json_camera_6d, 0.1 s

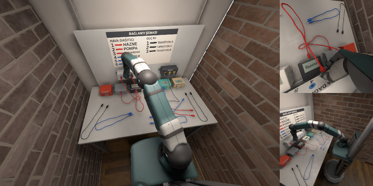R -82 -155 913, 44 14 89, -68 70 23, 2, tips 16 35 124, 16 59 126, 7 46 62. Base. Head -7 50. Camera 811, 0 -64 -77
{"arm": {"position": [-0.082, -0.155, 0.913], "rotation": [0.586, 0.705, -0.399, -0.681, 0.695, 0.228], "gripper": 0.002, "thumb": [0.016, 0.035, 0.124], "index": [0.016, 0.059, 0.126], "middle": [0.007, 0.046, 0.062]}, "base": [0.000, 0.000, 0.000], "head": [-0.119, 0.874]}

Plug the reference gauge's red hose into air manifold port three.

{"arm": {"position": [-0.083, -0.155, 0.915], "rotation": [0.571, 0.720, -0.394, -0.691, 0.681, 0.243], "gripper": 0.000, "thumb": [0.016, 0.045, 0.121], "index": [0.018, 0.047, 0.122], "middle": [0.007, 0.046, 0.062]}, "base": [0.000, 0.000, 0.000], "head": [-0.119, 0.875]}
